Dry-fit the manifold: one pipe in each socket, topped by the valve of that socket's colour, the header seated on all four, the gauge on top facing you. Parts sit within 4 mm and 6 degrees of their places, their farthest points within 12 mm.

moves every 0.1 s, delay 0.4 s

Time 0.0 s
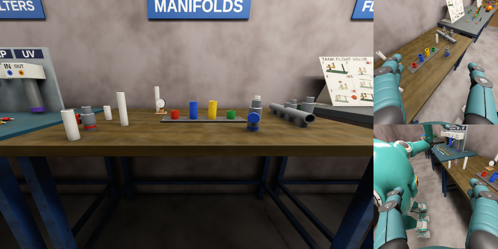C516 R564467264406529520522504598126t500425646i512574647m488574647e634512213 L474446312568545557561508421126t500575645i512426647m488426647e386477287 E505516

hold
R500497500e498502506 L500497500e497495497
R500491499e494502515 L500490499e493486492
R500483499501500500500e491497520 L499482498501500500500e491476488
R500476499e491490522 L499475498e491470486
R500472499501500500500e493483522 L500471498501500500500e493466487
R500475499e493483516 L500474499e495471489
R500479499e493484510 L500478499e496476490
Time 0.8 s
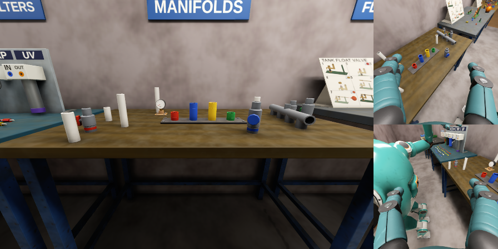C516 R564467264406529520522504598126t500425646i512574647m488574647e632515218 L474445311568545558561508421126t500575645i512426647m488426647e384474283 E505516

R500480499e492484507 L500480499e496478490
R500479499501500500500e492482507 L500480499501500500500e496477488
R500481500e491484505 L500481500e496479488
R500482501e490484504 L500483501e497479488
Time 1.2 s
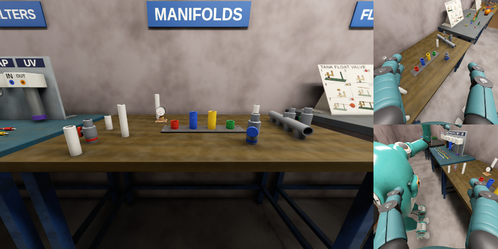C516 R564466262406529520522503598126t500425646i512574647m488574647e629518224 L474444309568544558561509421126t500575645i512426647m488426647e381471277 E505516

R500483501e489484503 L500484501499500500500e497478486
R500488502499500500500e486487501 L500489503e496481484
R501496503498501500500e486494499 L500499505498500500500e497489486
R501501502498501499500e492499499 L500504504e498497493
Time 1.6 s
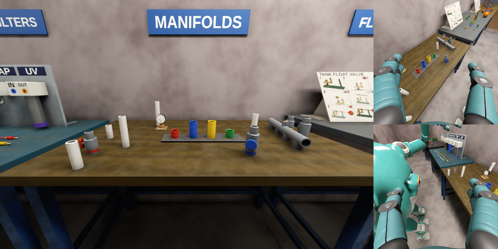C516 R563468260406528520521502598126t500425646i512574647m488574647e625522225 L474446307568544558561510421126t500575645i512426647m488426647e380472271 E505516

R500503501 L500505502
hold
hold
hold
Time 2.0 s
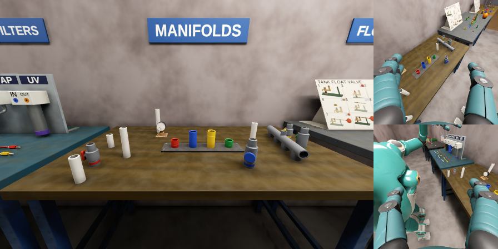C516 R564474260406529520522504597126t500425646i512574647m488574647e619528225 L473453308568545557561508421126t500575645i512426647m488426647e378476265 E505516

E495508
E486524
R500499500 E478537
E480535
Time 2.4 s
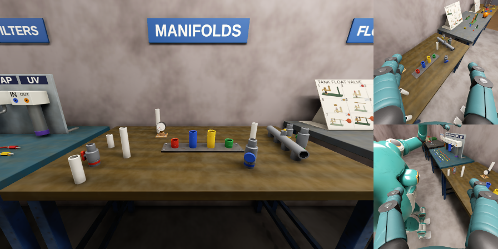C516 R563474260407530520522504597126t500425646i512574647m488574647e620528225 L473453308569545557561508421126t500575645i512426647m488426647e378476265 E505516

hold
hold
L500499500
hold
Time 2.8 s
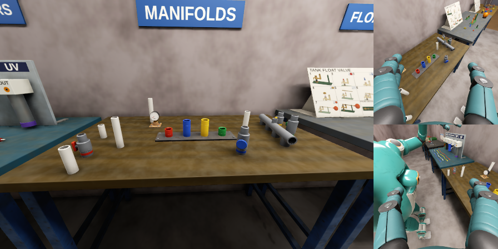C523 R561471264405530513515504599126t500425646i512574647m488574647e619525233 L468450306564545562566508426126t500575645i512426647m488426647e376473256 E501523

hold
hold
hold
B504498502
B514492506
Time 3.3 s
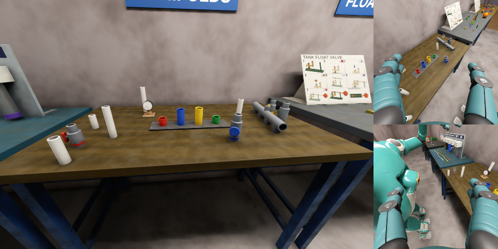C525 R560470266405530512513504599126t500425646i512574647m488574647e619524235 L466449305563545563568508427126t500575645i512426647m488426647e375472253 E500525

B527484511
B539477515
B547473518
B549472520
B546475519
B539478516
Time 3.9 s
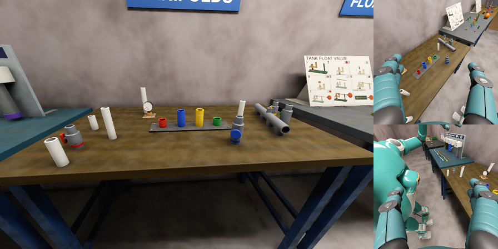C525 R560470265405530512514504599126t500425646i512574647m488574647e621524239 L466449305563545563568508427126t500575645i512426647m488426647e377472256 E500525

B528484511
B514492506
hold
hold
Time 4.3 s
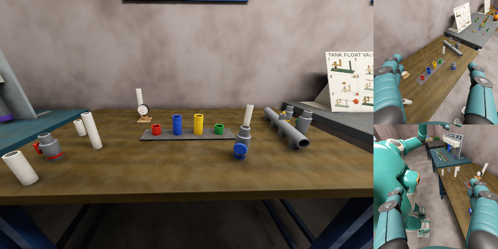C525 R560470266405529511513504599126t500425646i512574647m488574647e620524237 L466449305563545563568508427126t500575645i512426647m488426647e376472254 E500525

R498499497500500500500
hold
hold
hold
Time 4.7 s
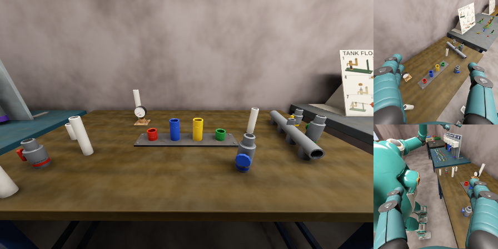C525 R560470266405530511513504599126t500425646i512574647m488574647e619524235 L466449305563545563568508427126t500575645i512426647m488426647e375472253 E500525

hold
R501507512497503496500t500505500i500495500m500495500 L490508506496497501500t500495500i500505500m500505500
R503514527493507493500t500512500i500488500m500488500 L481517514492494501500t500488500i500512500m500512500
R503519536490509491500i500489500m500489500 L473524520490491501500t500488500i500512500m500512500
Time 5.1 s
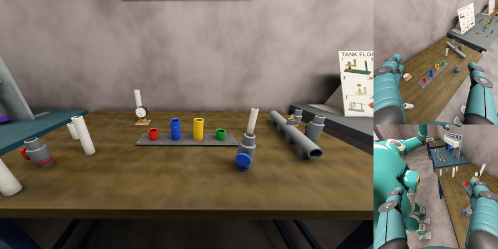C525 R560470266405529511513505599126t500425646i512574647m488574647e619524235 L466449305563545563568508427126t500575645i512426647m488426647e375472253 E500525

R503520539490510490500t500510499i500490499m500490499 L468527522489490502500t500490500i500511500m500511500
R504521540490511489500t500507500i500490500m500490500 L465528523488489503500t500493500i500511500m500511500
R504522540490512490500t500506500i500489500m500489500 L466528523488488503500t500495500i500511500m500511500
R504522541491513490500t500506500i500488500m500488500 L465529523488487503500t500495500i500511500m500511500
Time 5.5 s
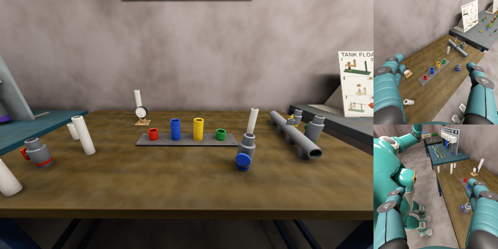C525 R561474273408537515520510597115t500433646i512565647m488565647e621521236 L461454309559550563572503430115t500567646i512435647m488435647e373474250 E500525

R504522541492514490500t500506500i500489500m500489500 L466530523488487502500t500494500i500511500m500511500
R504522541492514490500t500507500i500489500m500489500 L466530523489486502500t500492500i500511500m500511500
R503521541492514491500t500508500i500488500m500488500 L466529524490486503500t500492500i500511500m500511500
R503521540492515491500t500509500i500488500m500488500 L466528523490486504500t500491500i500512500m500512500
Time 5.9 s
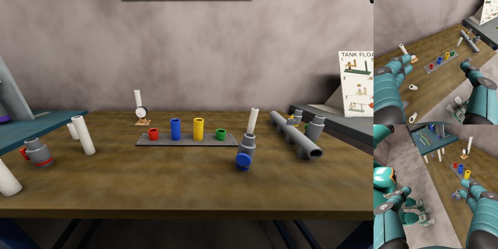C525 R562484291418553522537521590094t500442646i512553647m488553647e624515239 L446466319546563562583495444093t500558646i512448647m488448647e371474247 E500525

R503522540493515491500t500509500i500494500m500494500e495489518 L467528523491486503500t500491500i500506500m500506500
R503522541494515491500t500509500i500495500m500495500e492491520 L467529523491486503500t500491500i500505500m500505500
R503522541494516492500t500509500i500496500m500496500e490492520 L466529523492485504500t500491500i500504500m500504500
R503521540494516492500t500500499i500498500m500498500e489492520 L467528523492485504500t500497500i500501500m500501500
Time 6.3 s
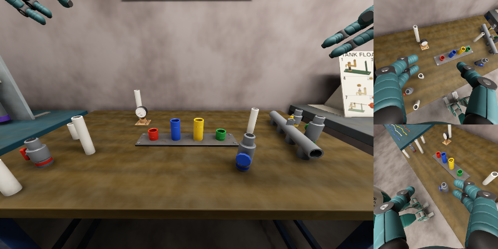C525 R564494309432567529558525577071t500451646i512539647m488539647e624508245 L431479329532575558592490463072t500549646i512460647m488460647e371475247 E500525

R503522541495516492500t500507499i500492499m500492499e486492522 L467529523493485504500t500493499i500508499m500508499
R503522541496516492500t500504500i500499500m500499500e484494522 L467530524493485504500t500496500i500502500m500502500
R503522541497517492500t500505500 L467529524494485504500t500495500
R502522541497517492500t500503500i500499500m500499500 L470526521495486504500t500497500i500498500m500498500
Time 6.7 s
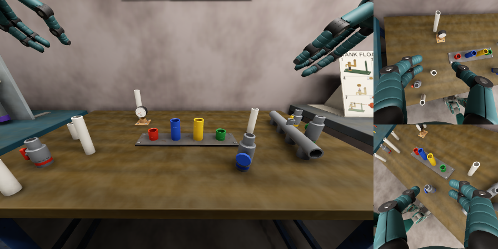C525 R566504326449579535577524559054t500461646i512533647m488533647e620505254 L415492339516583553598491485055t500539646i512467647m488467647e374477251 E500525

R502522541497517492500i500501500m500501500 L473523518495487505500
R502523540498517493500 L480516513497491504500
R502525539499516493500 L488510508499494502500
R502527534500516493500 L495504504
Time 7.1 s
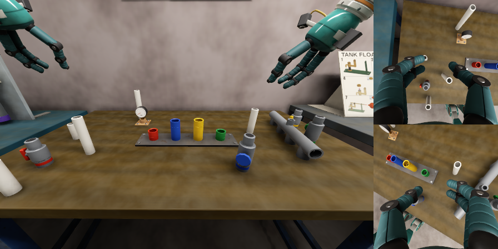C525 R568515344468586539591516537048t500466645i512530647m488530647e612502264 L401504350501589546600495508047t500534646i512470647m488470647e378479258 E500525

R501528528500515493500e474504514 L499501501
R500524517501510495500 L500500500
R498518506501505498500
R499509500
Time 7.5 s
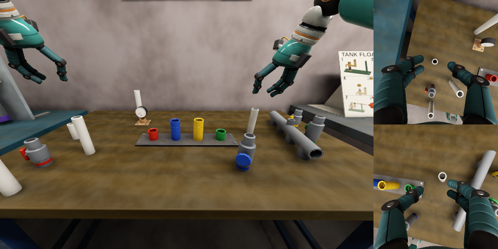C525 R570525361489590541599507513047t500467645i512531647m488531647e602499273 L393511355492591541598500521047t500533646i512469647m488469647e381480261 E500525

R500503499500501500500
hold
hold
R500509500t500504500i500496500m500496500
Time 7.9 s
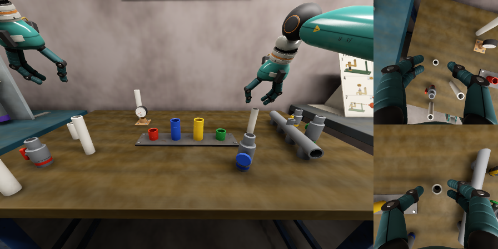C525 R570534367500591542600500500047t500467645i512531647m488531647e597501275 L393511355491590542598500521047t500533646i512469647m488469647e381480261 E500525

R500518500t500505500i500495500m500495500
R501524499i500495500m500495500
R501524499t500505500i500495500m500495500
R500521500t500505500i500495500m500495500
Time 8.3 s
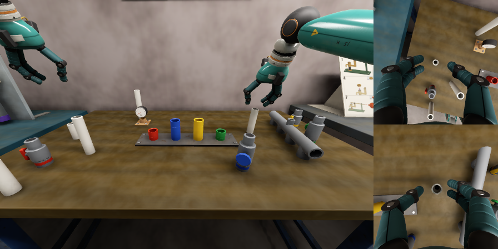C525 R570535367500591542600500500047t500467645i512531647m488531647e597502275 L393511355491590542598500521047t500533646i512469647m488469647e381480261 E500525

R500516500i500495500m500495500
R500508500t500504500i500495500m500495500
Rt500504500i500495500m500495500
Rt500504500i500495500m500495500
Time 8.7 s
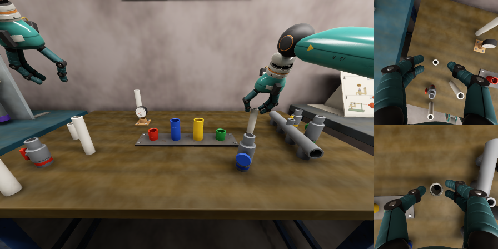C525 R571545367500591542600500500035t500473645i512525647m488525647e596506273 L393511355491590542598500520047t500533646i512469647m488469647e381480261 E500525

Rt500504500i500495500m500495500
Rt500502500i500495500m500495500
Rt500501500i500499500m500499500
Rt500511496i500492497m500492497
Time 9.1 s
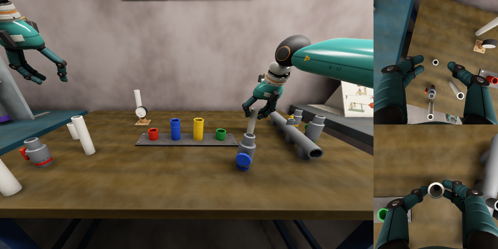C525 R571548367500591542600500500024t500478645i512519647m488519647e596507273 L393511355491590542598500520047t500533646i512469647m488469647e381480261 E500525

Rt500522490i500484493m500484493
Rt500528486i500479490m500478490
R500500500
R499498500i500479491m500478490
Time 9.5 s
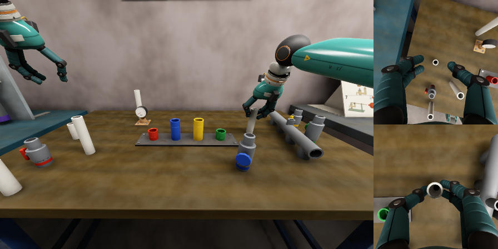C525 R571548367500591542600500500021t500479646i512517647m488517647e596507273 L393511355491590542598500521047t500533646i512469647m488469647e381480261 E500525

R496490498500499500500t500525488
R491480496499497499500
R480475491499494499500t500523490i500481492m500479491e496494504
R468476486498492499500t500517493i500486494m500484493e493497505
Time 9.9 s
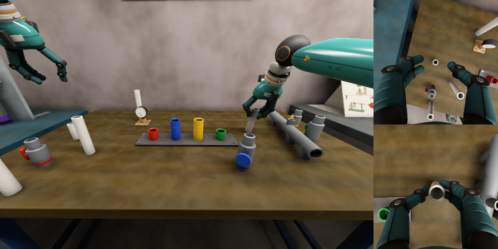C525 R571548367500591542600500500016t500482644i512515646m488516647e596507273 L393511355491590542598500520047t500533646i512469647m488469647e381480261 E500525

R462480483498491499500
R459483482498490498500
R459483482498490499500
R460487481497491499500
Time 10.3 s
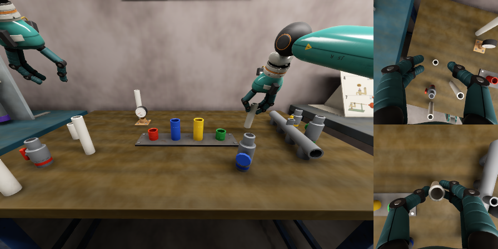C525 R564539364498591541600499506016t500482644i512515646m488516647e595505274 L393511355491590542598500521047t500533646i512469647m488469647e381480261 E500525

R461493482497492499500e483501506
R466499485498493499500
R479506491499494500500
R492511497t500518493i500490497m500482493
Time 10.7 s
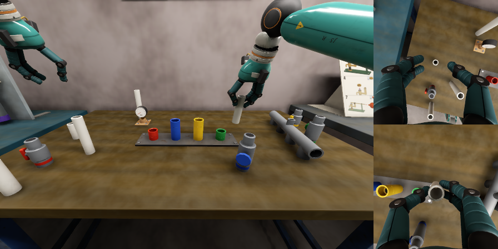C525 R544531355494593537598498522017t500482644i512515646m488516646e590503277 L393511355491590542598500521047t500533646i512469647m488469647e381480261 E500525

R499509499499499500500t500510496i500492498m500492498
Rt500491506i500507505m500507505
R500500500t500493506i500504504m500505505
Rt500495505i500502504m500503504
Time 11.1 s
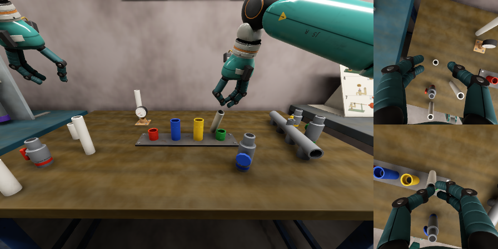C525 R535532351492593535595497530000t500495639i512504641m488504641e586505278 L393511355491590542598500521047t500533646i512469647m488469647e382480261 E500525

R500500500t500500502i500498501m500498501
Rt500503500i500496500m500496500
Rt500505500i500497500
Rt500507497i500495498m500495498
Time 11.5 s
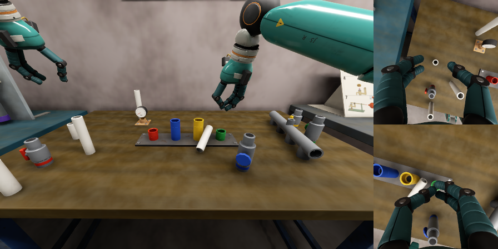C525 R534534351492593535595497530001t500490644i512508646m488508646e586505278 L393511355491590542598500520047t500533646i512469647m488469647e381480261 E500525

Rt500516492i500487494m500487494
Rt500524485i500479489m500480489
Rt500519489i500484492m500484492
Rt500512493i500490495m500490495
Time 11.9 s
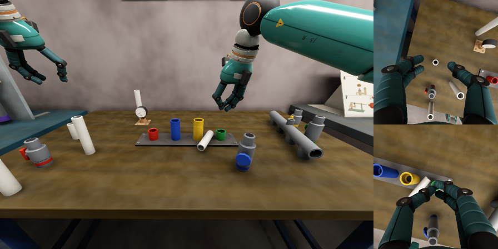C525 R534534351492593535595497530000t500493645i512505647m488505646e586505278 L393511355491590542598500520047t500533646i512469647m488469647e381480261 E500525

Rt500505497i500496498m500496498
R497501498500503500500t500502498i500498499m500499499
R489502492501510500500t500492501i500509501m500509501
R482504487502516500500t500478502i500521502m500518502e491501502
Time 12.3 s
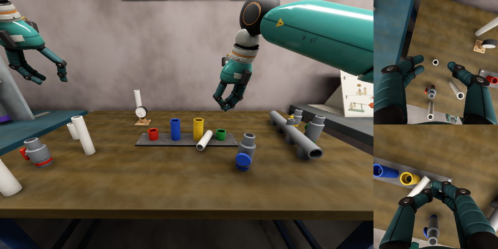C525 R534534351492593535595497530000t500498643i512501645m488501645e586505278 L393511355491590542598500521047t500533646i512469647m488469647e381480261 E500525

R479504486502518499500t500472502i500525502m500523502e492494505
R479504486503518499500i500524501m500524501e492490507
R479507485503518500500m500516500e491490507
R480508486503519501500e489490507
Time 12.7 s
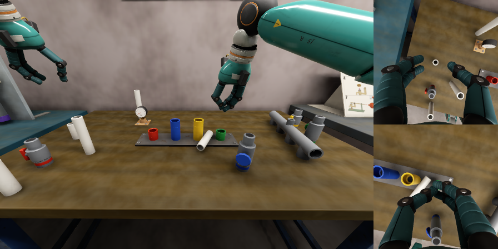C525 R531535349495593536598497520000t500493643i512505646m488505645e584506278 L393511355491590542598500521047t500533646i512469647m488469647e381480261 E500525

R482512488504519501500i500502500m500503500e487491507
R484516489504518501500i500500499e487493506
R488520492505518501500t500501500e487494506
R493522495505517501500e488495504
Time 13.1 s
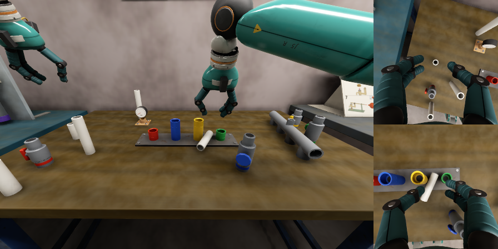C525 R523537343507591540600495493046t500468645i512531647m488530647e580502281 L393511355491590542598500521047t500533646i512469647m488469647e381480261 E500525

R497521497504514501500e491498502
R498515499503509501500
R500509500501504500500
hold
